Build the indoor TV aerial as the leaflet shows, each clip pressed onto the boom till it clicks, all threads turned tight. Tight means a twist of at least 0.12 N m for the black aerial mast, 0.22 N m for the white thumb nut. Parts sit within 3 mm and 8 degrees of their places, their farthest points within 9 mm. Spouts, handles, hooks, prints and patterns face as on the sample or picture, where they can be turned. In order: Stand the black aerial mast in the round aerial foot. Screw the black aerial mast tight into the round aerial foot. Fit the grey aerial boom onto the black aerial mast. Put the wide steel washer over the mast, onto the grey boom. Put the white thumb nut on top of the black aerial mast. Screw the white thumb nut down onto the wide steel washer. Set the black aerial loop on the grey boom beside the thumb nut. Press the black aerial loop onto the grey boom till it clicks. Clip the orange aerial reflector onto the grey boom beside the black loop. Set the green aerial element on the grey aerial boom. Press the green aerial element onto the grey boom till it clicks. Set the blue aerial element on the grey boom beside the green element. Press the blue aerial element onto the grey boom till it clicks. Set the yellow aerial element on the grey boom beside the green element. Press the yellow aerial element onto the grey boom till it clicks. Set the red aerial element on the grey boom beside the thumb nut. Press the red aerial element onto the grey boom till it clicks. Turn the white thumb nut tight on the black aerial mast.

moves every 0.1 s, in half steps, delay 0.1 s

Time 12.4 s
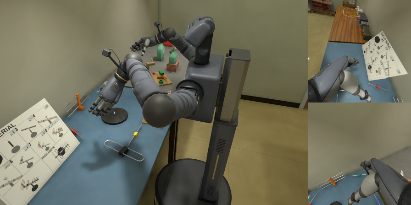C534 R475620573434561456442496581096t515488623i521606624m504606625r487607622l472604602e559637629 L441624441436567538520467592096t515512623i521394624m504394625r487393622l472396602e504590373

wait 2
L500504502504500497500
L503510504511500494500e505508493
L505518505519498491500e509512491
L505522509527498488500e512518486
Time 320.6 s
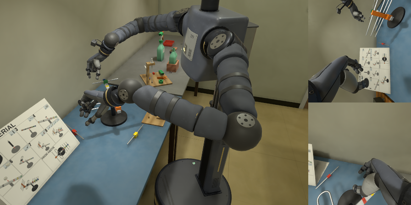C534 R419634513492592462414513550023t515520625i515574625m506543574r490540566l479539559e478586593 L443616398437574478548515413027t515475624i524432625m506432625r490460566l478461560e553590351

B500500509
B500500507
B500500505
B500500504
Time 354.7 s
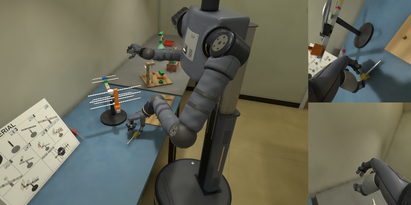C534 R458640610447571547482436575028t514525625i523568626m506568625r490540566l478539560e567630585 L476693469487595472590500457022t515472624i524435625m506435625r490460566l478461560e526632394

L500504500t500496500i500505500m500505500
Lt500496500i500506500m500505500
Lt499500500i500506500m500505500
Lt500493498i499503499m500502499r500500499l501500499
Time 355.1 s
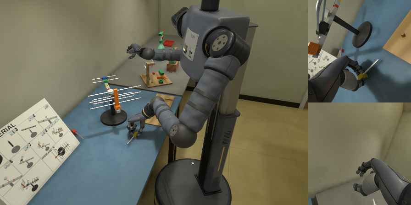C534 R458640610447571547482436575028t514525625i523568626m506568625r490540566l478539560e567630585 L476695469487595472590500457013t515468625i524440626m506440625r490460566l478461560e526632395

Lt501485495i498505497m499505497r500500497l501500497
Lt503477492i498507496m499507496
Lt503480493r500500497
Li499510497m500509496r500500497l501499497
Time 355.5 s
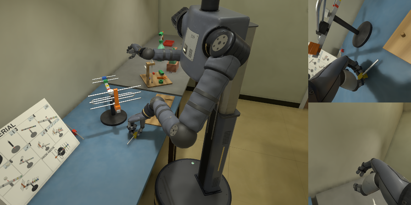C534 R458640610447571547482436575028t514525625i523568626m506568625r490540566l478539560e567630585 L476695469487595472590500457011t515467624i523441625m506441625r490460564l479461557e526632395

hold
R500496500 L500496500r500500497
R500476500 L500478500r500500497l500500498
R500456500 L499456497
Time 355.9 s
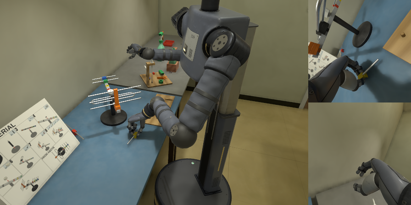C534 R458640610447571547482436575028t514525625i523568626m506568625r490540566l478539560e567630585 L476694469487595472590500457011t515467624i524441625m507441625r490460561l479460555e526632395

R500452500e490494517 L502434486502506501500r500499497l500500498e488476468
R500460500e490492517 L505418474502510501500e487462450
R501476498 L504406462500512500500e490452443
L502402457500514500500r499499499l500499499e494446440
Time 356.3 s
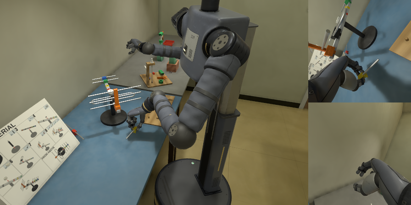C534 R458631610447571547481436575028t514525625i523568626m506568625r490540566l478539560e566629588 L476681466485595473588501453011t515467624i524441625m507441625r490459557l479460552e524627388

L499398458500514500500e493442442
L496396465501514498500e489438451
L491394476501514498500r500499499l500499499e481438463
L483396488500514500500e472440474
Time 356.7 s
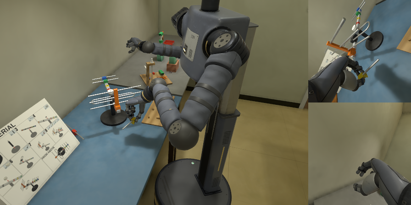C534 R458629610447571547482436575028t514525625i523568626m506568625r490540566l478539560e565628588 L476659457482595475583501444011t515467624i524441625m507441625r490458557l478459551e523614376

L477398507500514500500
L471400524500514500500
L468406543501514498500
L464416556501514498500
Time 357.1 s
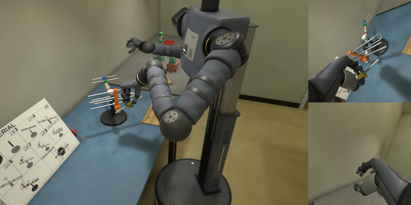C534 R458630610447571547482436575028t514525625i523568626m506568625r490540566l478539560e565629588 L472637458480595478577501436011t515467624i524441625m507441625r490458556l478458551e514603374

L462428571500514500500
L461438581502514501500e432462568
L463448588502514501500
L464456591502514501500
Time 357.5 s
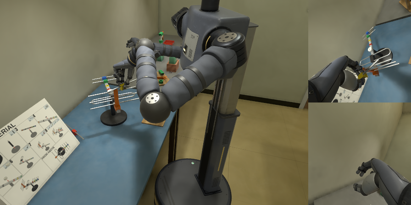C534 R458630610447571547482436575028t514525625i523568626m506568625r490540566l478539560e565628588 L464621473478596481569501428011t515467624i524441625m507441625r490458556l478458551e499594387

L465464594502512501500
L465468594502512501500
L467476588
L470480576
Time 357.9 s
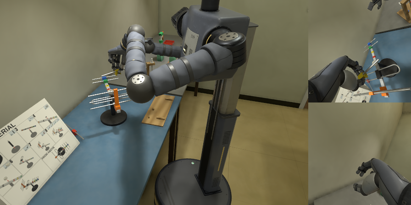C534 R458630610447571547482436575028t514525625i523568626m506568625r490540566l478539560e565628588 L456613493476596483562502422011t515467624i524441625m507441625r490458556l478458551e489589405

L475484557e483478554
L480486539e487470534
L488492521e493478516
hold
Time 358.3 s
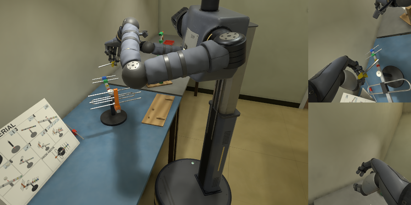C534 R458630610447571547482436575028t514525625i523568626m506568625r490540566l478539560e565628588 L450609506476596483561502421011t515467624i524441625m507441625r490458556l478458551e484584417

hold
hold
hold
L500502500
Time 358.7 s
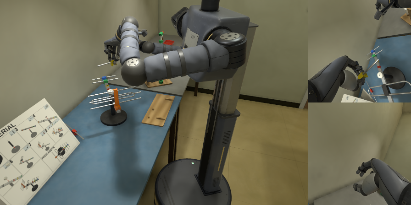C534 R458630610447571547482436575028t514525625i523568626m506568625r490540566l478539560e565628588 L449609507476596484561502421011t515467624i524441625m507441625r490458556l478458551e484582418

R500510500e500510500 L500510500e500510500
R500524500e500526500 L501524498e500524500
R500540500e501540498 L501540498e500540500
R500550500e502544496 L500550500e500548500
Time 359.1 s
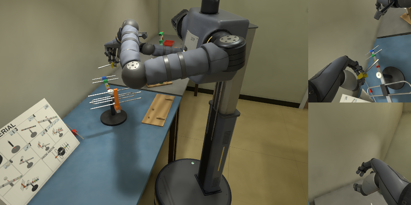C534 R458633610447571547481436575028t514525625i523568626m506568625r490540566l478539560e565631588 L449613507476596484562502421011t515467624i524441625m507441625r490458556l478458551e484585418

R500552500e502544496 L500552500e500548500
R500546500e501542498 L500546500e500544500
R501540498e500542500 L500540500e500540500
R501540498e500542500 L500540500e500540500
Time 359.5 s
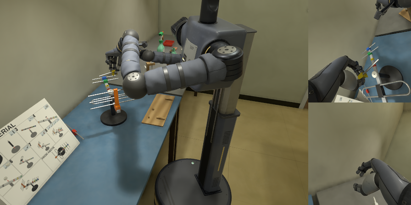C534 R458644610447571547482436575028t514525625i523568626m506568625r490540566l478539560e566640588 L449623507476596484561502421011t515467624i524441625m507441625r490458556l478458551e484595418

R500534500e498540504 L500534500e499538502
R500520500e495530506 L500520500e499526502
R500504500e496514505
L503498499i497511496r500499500
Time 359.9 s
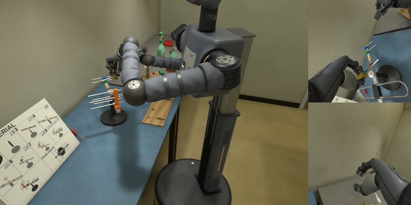C534 R458650610447571547482436575028t514525625i523568626m506568625r490540566l478539560e565649588 L449629507476596484562502421011t515467624i524441625m507441625r490458556l478458551e484603418

L503498499
hold
hold
E490498
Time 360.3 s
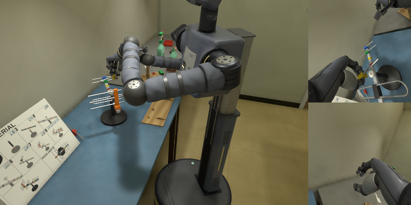C534 R458650610447571547482436575028t514525625i523568626m506568625r490540566l478539560e565649588 L449629507476596484562502421011t515467624i523441625m507441625r490457556l478458551e484603418

E465493
E437488
E419485
E423486
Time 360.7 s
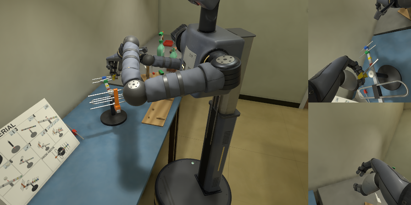C534 R458650610447571547482436575028t514525625i523568626m506568625r490540566l478539560e565649588 L449629507476596484561502421011t515467624i523441625m507441625r490457556l478458551e484603418

E447490
hold
hold
hold
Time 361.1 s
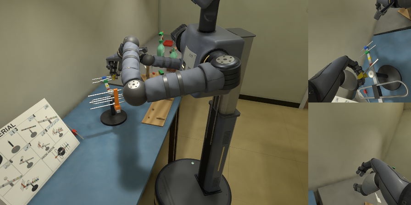C534 R458650610447571547482436575028t514525625i523568626m506568625r490540566l478539560e565649588 L449629507476596484561502421011t515467624i523441625m507441625r490457556l478458551e484603418

hold
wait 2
L490516516500504500500e496482510
L479534533500508500500e494468514
L469546549500516502500e491458528
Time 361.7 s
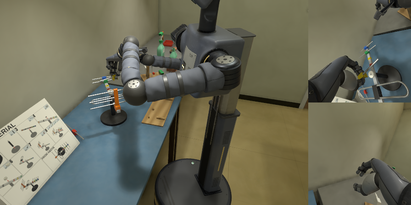C534 R458650610447571547482436575028t514525625i523568626m506568625r490540566l478539560e565649588 L449630508476596484561502420011t515467624i523441625m507441625r490457556l478458551e484601418

L460552557500522502500e493474538
L456552561500524502500e497500548
L456548561500526504500
L460542555500524504500
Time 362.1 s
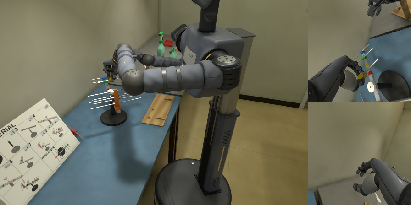C534 R458650610447571547482436575028t514525625i523568626m506568625r490540566l478539560e565649588 L441641520473595487549502413011t515467624i523441625m507441625r490457556l478458551e482596427

L467536547500520502500
L473528537500514502500
L481522527502508502500
L490512516502504502500
